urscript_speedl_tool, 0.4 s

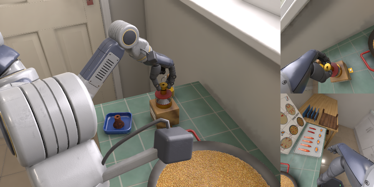R -25 354 94, 25 95 19, 1 19 -98, 96, tips 15 -12 123, 21 106 124, 4 106 125, -13 107 122, -28 104 102. L 36 478 700, -1 100 0, -87 -1 -49, 20, tips 16 -31 123, 25 -64 125, 5 -66 125, -10 -40 59, -21 -39 54. Base. Camera 633, -5 58 81, 100 8 0

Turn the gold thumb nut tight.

speedl(in_tool([0.000, 0.000, 0.000, 0.00, 0.00, 0.00]), a=5) # right
rq_move(0) # right
set_thumb([0.000, 0.000, 0.000]) # right
set_index([0.000, 0.000, 0.000]) # right
set_middle([0.000, 0.000, 0.000]) # right
set_ring([0.000, 0.000, 0.000]) # right
set_little([0.000, 0.000, 0.000]) # right
speedl(in_tool([-0.004, -0.001, 0.000, 0.00, 0.01, 2.03]), a=5) # left
rq_move(239) # left
set_thumb([-0.004, 0.038, 0.013]) # left
set_index([0.001, -0.020, 0.005]) # left
set_middle([0.003, -0.016, 0.006]) # left
set_ring([0.000, -0.004, -0.007]) # left
set_little([-0.002, -0.005, -0.005]) # left
set_base([0.000, 0.000, 0.000])
